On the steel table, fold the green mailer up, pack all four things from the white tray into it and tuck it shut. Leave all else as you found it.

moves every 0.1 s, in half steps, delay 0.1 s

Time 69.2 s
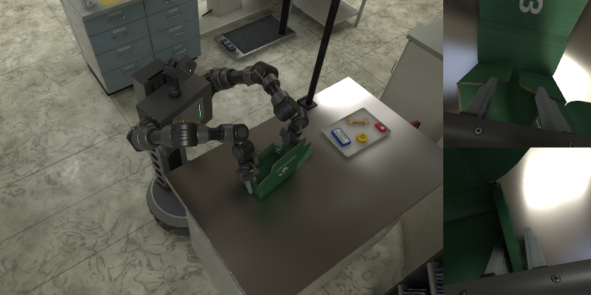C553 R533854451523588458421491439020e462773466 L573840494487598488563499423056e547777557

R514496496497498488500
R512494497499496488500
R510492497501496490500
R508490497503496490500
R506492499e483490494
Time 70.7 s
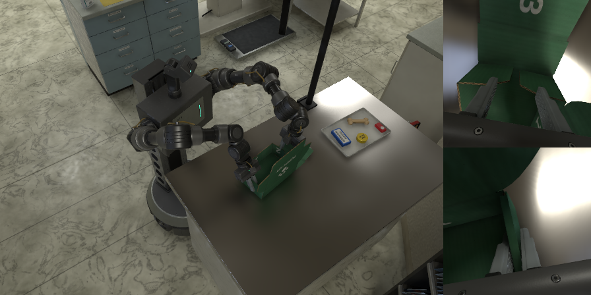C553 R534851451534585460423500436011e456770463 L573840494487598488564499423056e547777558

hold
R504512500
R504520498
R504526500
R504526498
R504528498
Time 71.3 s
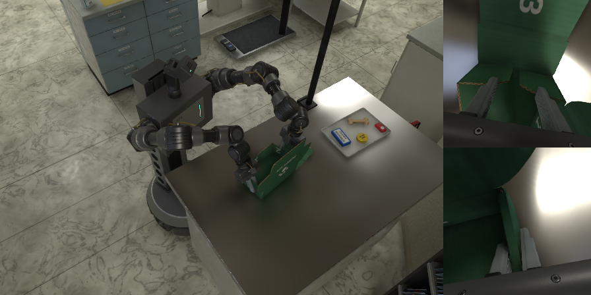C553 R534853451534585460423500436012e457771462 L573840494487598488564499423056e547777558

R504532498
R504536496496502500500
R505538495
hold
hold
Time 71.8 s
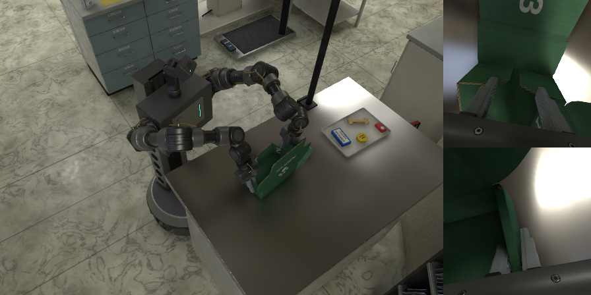C553 R534854451531588463423500436011e457772461 L573840494487598488564499423056e548777557

hold
hold
R509520493
R509508493487502493505
R511496493485502494500
R511486495486504498520
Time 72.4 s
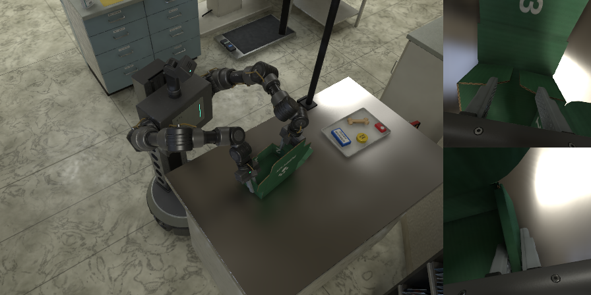C553 R534854452530588464423500436016e458772461 L573840494487598488564499423056e547777557

R514480500483510506500
R514480502480514514500
R511488505485510512500
R506496501
hold
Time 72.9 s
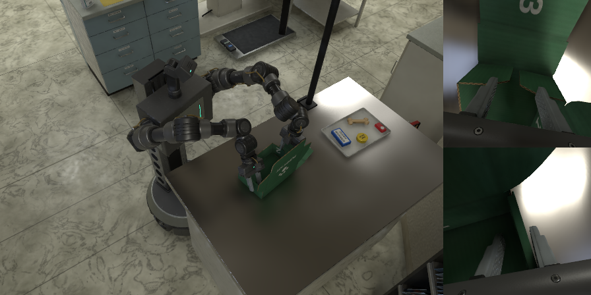C553 R536849452522585451420487442037e464771473 L574840495487598488564499423056e547777558

hold
hold
R504508498504496498493
R503514494507490493500 L500526496
R501516490511488489500 L500492500502500500500
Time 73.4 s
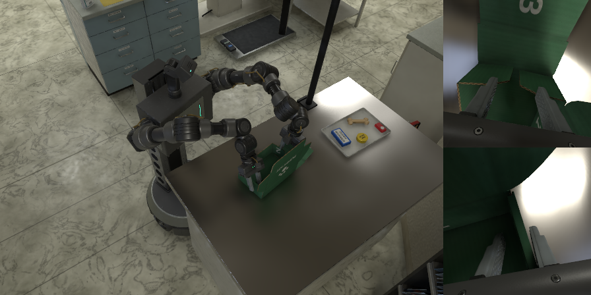C553 R536850452524585452420489440036e464771472 L573840494487598488563499423056e547777558

R501516490511488489493 L500456504502504496493
R499514494507492491493 L509446511501524488493
R498512500505496493493 L517458522500546482500
R498514502504496496493 L523480527498558480493
R502518500502496498493 L529492527498562480493
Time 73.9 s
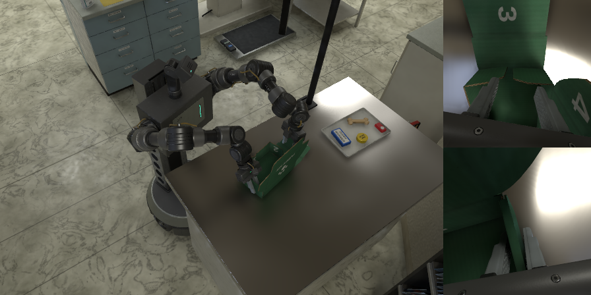C553 R536852450534585460424499435016e458772462 L575831497493599491546495411053e541771557

R502518500500498498494 L531500527497564478500e513482539
R502518498500500498495 L533500524495566478493e525490545
L538504528493566479500e539496560
L544510533490564481493e551502571
L553522538486564486500e565516587
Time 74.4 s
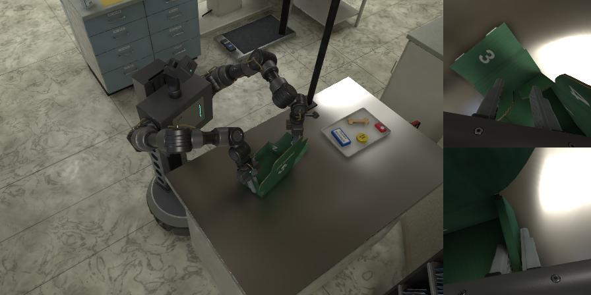C553 R536853451535586463426502433011e456772460 L583831505506599487489488401033e545766568

L561528539482564488493e576532596
L565536543479566488500e580546599
L566538545479564490493e574556596
L563548543479560492500e563560587
L555558536477554497493
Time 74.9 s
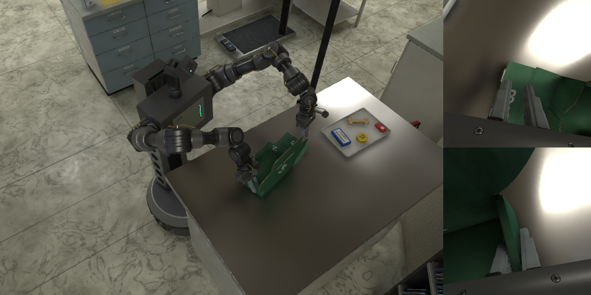C553 R536853451536586463426502433011e456772460 L598838516504594467437477426018e563775591

L533582522482536502500
L511594507487520506496
L491566489493508505500
L482524480495502505497
L477486475491504511500
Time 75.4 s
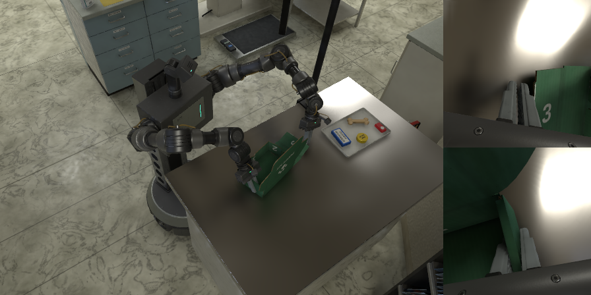C553 R536853451536586463426502433011e456772460 L603855519494589456422468446000e574790604

L481466474484508520500
L474458469473512529500
L463458462470514536500
L454468455472514534500
L457486457480510522500
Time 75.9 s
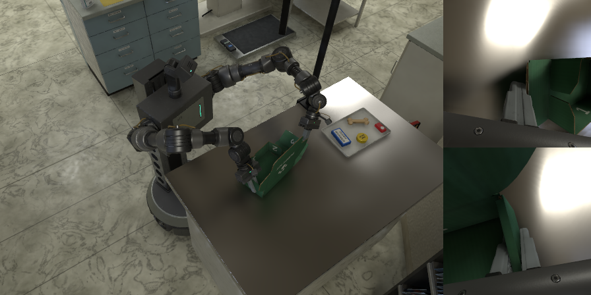C553 R536853451536586463426502433011e456772460 L595846512471576442428443461000e576794606

L470528469500500500500
L486562487518492480500
L498558498525488473500
L502528502522490477500
L497486494514494486500e481460478
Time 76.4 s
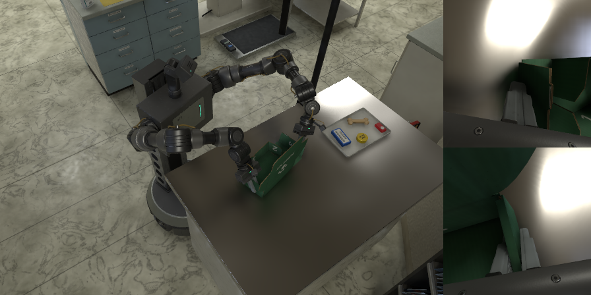C553 R536853451536586463426502433011e456772460 L591853508479581445426450455000e577797604

L488452481505498493516e477454478
L486432469497500492500
L489430459489502489538
L488434447484502486500
L484438435482500484519
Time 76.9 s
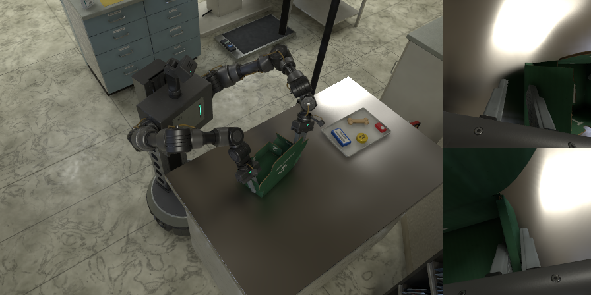C553 R535853451535586463426501433011e456772460 L588840502486582444422456455036e572788600

L475456426482498484500
L467476425484498484500
L462506436490498487500
L462528454499496490500
L465546480511490489497
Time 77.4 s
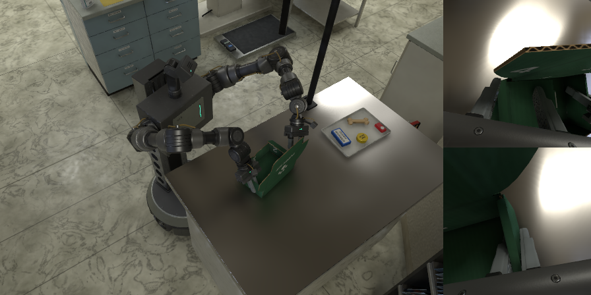C553 R535853451535586463426501433011e456772460 L580833486498576435417462459048e570785594

L472548499518484482500
L482548502523480475500
L494548499527476471495
L504556496527476471500e452472419
L505562495525480475493e457484423
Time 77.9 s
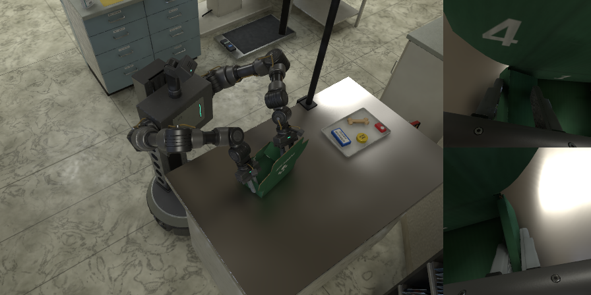C553 R535853451535586463426501433011e456772460 L575843485523583450421486441041e564780583

L508552499516488484500
L508538501509494495493
L515522506
L517516510502502502493
hold
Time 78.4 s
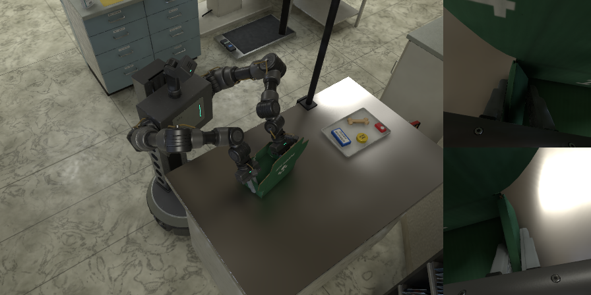C553 R535853451535586463425501433010e456772460 L576850486535585460426500433027e558778572

L515516508502502500493
hold
L513514505500500500493
R506516497
L510512503500502500493
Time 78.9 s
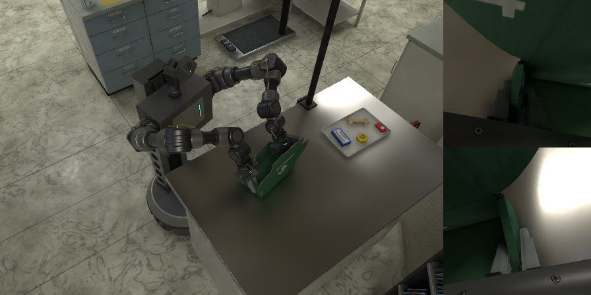C553 R535853451535586463425501433010e456772460 L577851487536585461426500433018e559778573

hold
R504516498 L508512501500504500493
hold
hold
hold
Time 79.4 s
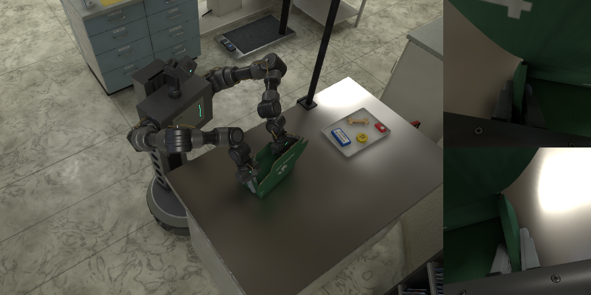C553 R535853451535586463426501433010e456772460 L578851487535585461426500432013e559778573

L508510499500504500495
hold
hold
hold
L506510497500504500496
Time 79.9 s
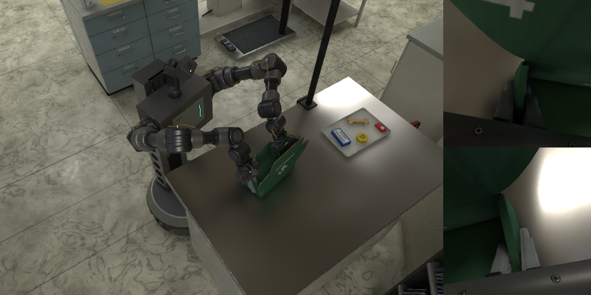C553 R535853451535586463426501433010e456772460 L578851487535585461426500433010e559779573

hold
hold
L504510498498504500497
L504510498498504500497
L504510498498504502497
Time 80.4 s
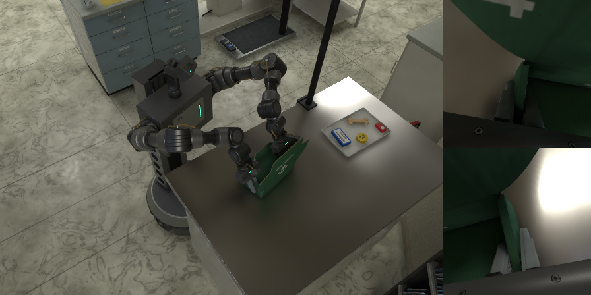C553 R535853451535586463425501433010e456772460 L578851487536585462426501432009e559778573

L504510498498504502497
L504510498498504502497
L504514498
L504522498500500502500
L504530500500498500500
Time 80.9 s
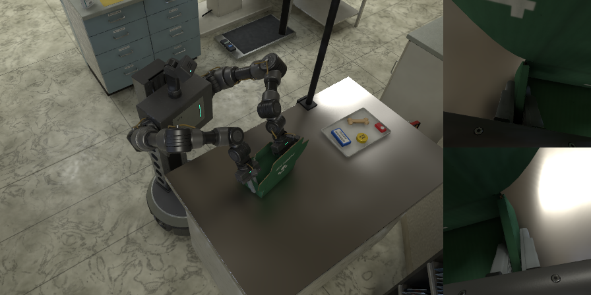C553 R535853451535586463425501433010e456772460 L578851487536585462427501432009e559778573

L504538500500496500500
L502546502502496500500
L502550504504496498500
L504550504505496495507
L506546501
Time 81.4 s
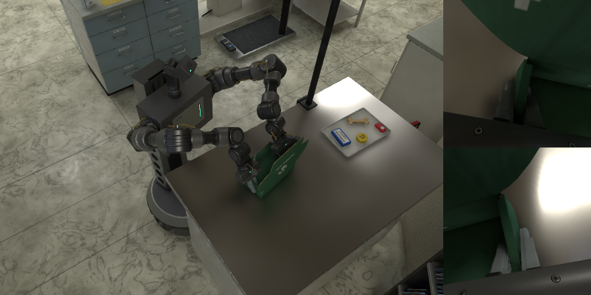C553 R535853451535586463425501433010e456772460 L578852488536586464429501430009e559779571

hold
L506542499499496490500
hold
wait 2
L508538499
hold
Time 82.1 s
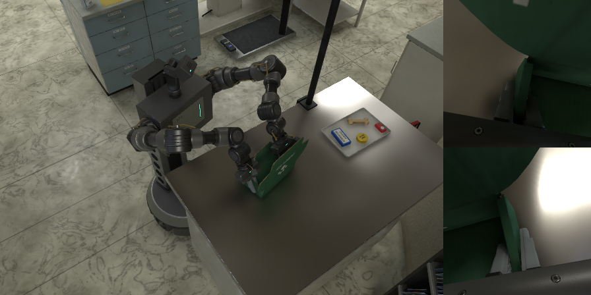C553 R535853451535586463426501433010e456772460 L578853488535587466429501430009e558779570

hold
R504512500496496500500e501496506 L508522497493498491500
R504508502496490500500 L509506495491500493500
R513506490496490498500 L514504486491498493500
R523506475498490496500 L522504477491496493500
R534506460498490496500 L528506466493492495500
R537508453498490498500 L530508462495492495500
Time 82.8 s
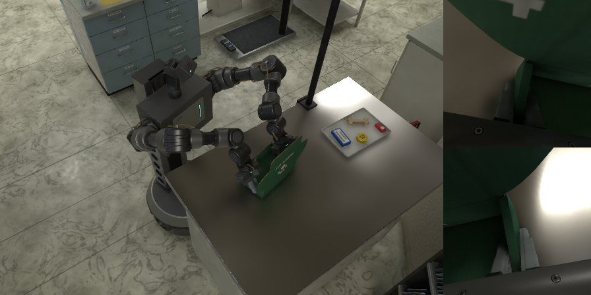C553 R537853449536586464430500429010e456773459 L579853487536587465430500429009e558780570

R535508456498492498500 L528508464495492495500
R532508464498492498508 L523506471495492495510
R522508477 L516506482493494495505
R511506491498498496500 L511506489
R505506495 L507508495
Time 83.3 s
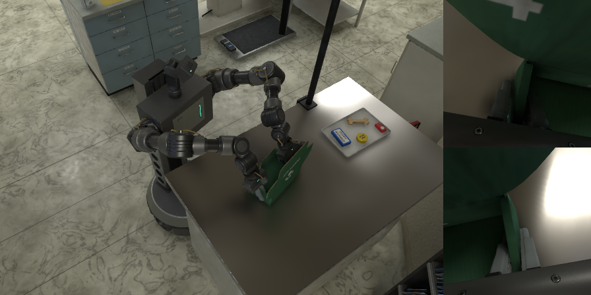C553 R544853440538586467434500425017e458776457 L583852480538587467434500425019e556782563

hold
hold
R504508496498500500511 L506510497500500496514
hold
R504506498
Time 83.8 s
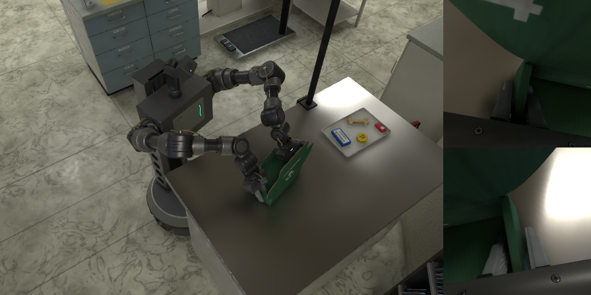C553 R544853440539586467435500424029e458776457 L584852480539586466434500425015e556782563

hold
R504500498 L505502495
R504472496 L505472495
R502440498 L504436500500498500500e477464507
R491414505505500505500 L488408518505498505500e465448512
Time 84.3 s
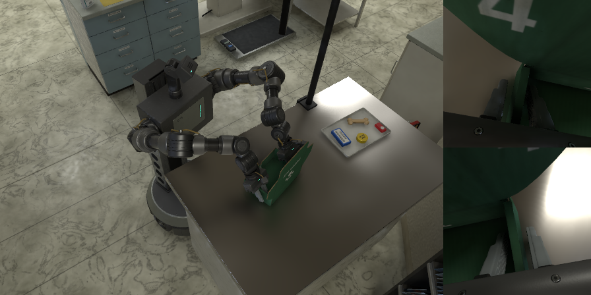C553 R545849439539586466435500424029e457776458 L584849479539586466434500425028e555781563

R473408513511500511504 L475406541512500513500e464448516
R450412506514500514500 L502432564516506516500e485462530
R430422490512500515507 L544464581518510516500
R410440470509500511500 L583496591516514512500
R398456458507500507505e411462476 L597512591511516509497
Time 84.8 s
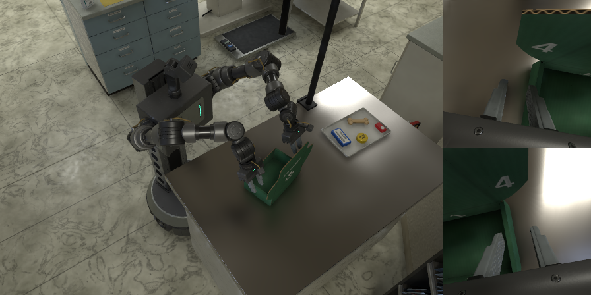C553 R533828440531592474435500424039e451765463 L587832493528593475431501428028e551771569

R387460451e400468469 L604518593509518507500
R392462454502502504500e409484464 L601516591507518505500
R430476472e446498470 L603516591507518505500
R474492487e480502486 L607520590507518505497e532534516
L607522590507518507500
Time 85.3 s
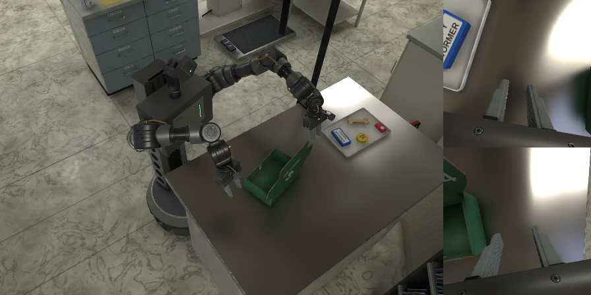C553 R510819430528593476434501425044e429759455 L613836516519596477420501440022e560775581

R506504501 L601522585505516507500
L563510555502512504500
hold
hold
hold
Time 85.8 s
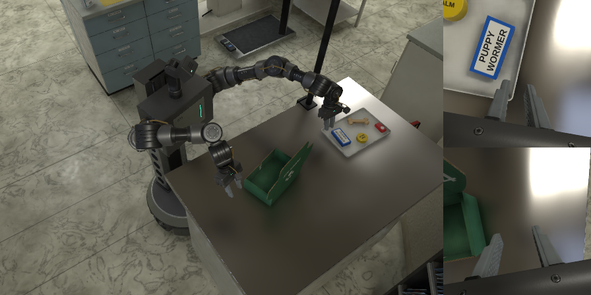C553 R511820430527593476434500425044e429759455 L629839531512597478414499448022e564783578

hold
hold
hold
R498498502 L496498502
hold
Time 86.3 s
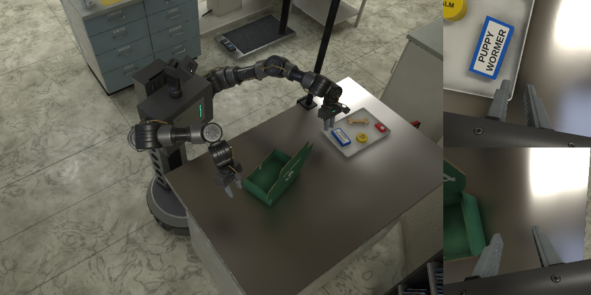C553 R511820430527593476434500425044e429759455 L629839530513597478414500448022e564782578

L498498504
hold
hold
hold
L496538498
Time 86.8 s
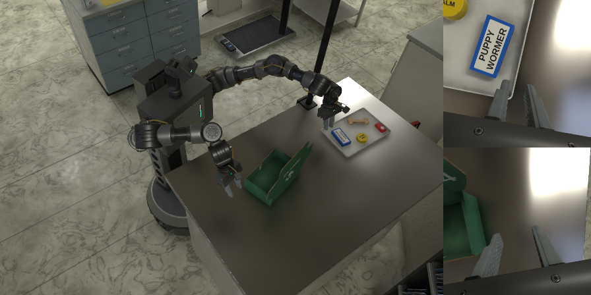C553 R511819430527593476434500425044e429759455 L629839531513597478414500448022e564782579

L494572497e533534538
L498582498e534542536
L500564500e525534527
L498536500
hold
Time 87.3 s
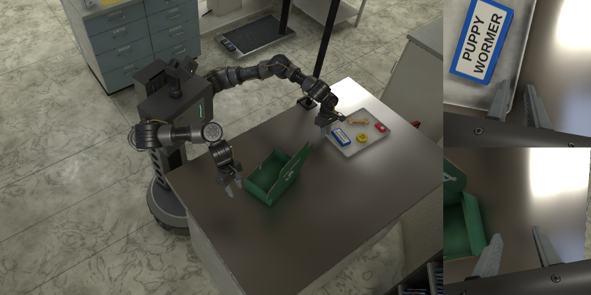C553 R511819430527593476434500425044e429759455 L628854531513597478415500448022e570789586

hold
R498500500 L500498500500500498489
hold
L502500500500500500500
L500500500
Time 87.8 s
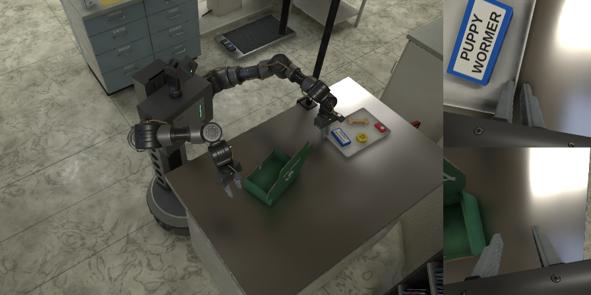C553 R511819430527593476434500425044e429759455 L628854530514597478414500448011e571789587

hold
hold
L500500500500500500488
hold
L498500500
